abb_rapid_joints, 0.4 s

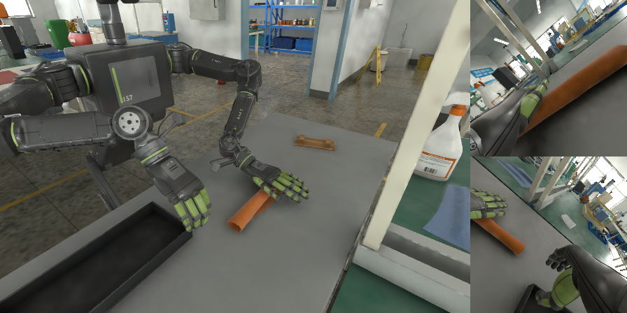R joints 88 47 -88 100 -120 65 -128, 569 -190 889, 0 0 -100, 99 12 0, 54, tips 15 12 124, 21 81 125, 4 81 125, -13 82 122, -28 84 109. L joints 85 18 -120 86 12 -63 115, 632 65 772, 46 2 -89, -89 -5 -46, 28, tips 56 -104 74, 26 -141 101, 4 -153 102, -18 -145 98, -40 -122 85. Torso joints 332. Base. Camera 912 -425 1286, -56 63 -53, 76 65 -1
T_ROB_R: MoveAbsJ [88.2,47.0,-88.5,99.5,-119.5,65.2,-128.1], vmax, fine, tool0;
T_ROB_R: g_MoveTo 53.8;
T_ROB_R: Set_thumb [15.2,12.4,124.2];
T_ROB_R: Set_index [20.9,80.9,125.1];
T_ROB_R: Set_middle [3.7,81.4,125.5];
T_ROB_R: Set_ring [-12.6,81.7,121.8];
T_ROB_R: Set_little [-28.0,83.8,109.3];
T_ROB_L: MoveAbsJ [85.3,17.6,-120.4,85.7,12.2,-62.7,114.9], vmax, fine, tool0;
T_ROB_L: g_MoveTo 27.9;
T_ROB_L: Set_thumb [55.5,-104.0,74.2];
T_ROB_L: Set_index [26.4,-140.5,100.7];
T_ROB_L: Set_middle [4.5,-153.4,102.1];
T_ROB_L: Set_ring [-17.8,-144.6,97.8];
T_ROB_L: Set_little [-40.1,-122.5,85.3];
Set_torso [331.5];
Set_base [0.0,0.0,0.0];

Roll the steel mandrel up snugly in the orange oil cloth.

T_ROB_R: MoveAbsJ [88.2,47.0,-88.5,99.4,-119.5,65.2,-128.2], vmax, fine, tool0;
T_ROB_R: Set_thumb [15.5,12.5,124.2];
T_ROB_R: Set_index [20.9,80.7,125.1];
T_ROB_R: Set_middle [3.7,81.6,125.5];
T_ROB_R: Set_ring [-12.6,81.9,121.8];
T_ROB_R: Set_little [-27.9,83.9,109.3];
T_ROB_L: MoveAbsJ [82.6,12.5,-118.1,66.1,15.3,-49.1,108.2], vmax, fine, tool0;
T_ROB_L: g_MoveTo 29.7;
T_ROB_L: Set_thumb [56.9,-102.3,75.4];
T_ROB_L: Set_index [27.2,-142.9,97.2];
T_ROB_L: Set_middle [4.5,-152.8,102.3];
T_ROB_L: Set_ring [-17.7,-144.6,97.8];
T_ROB_L: Set_little [-39.5,-122.1,85.0];
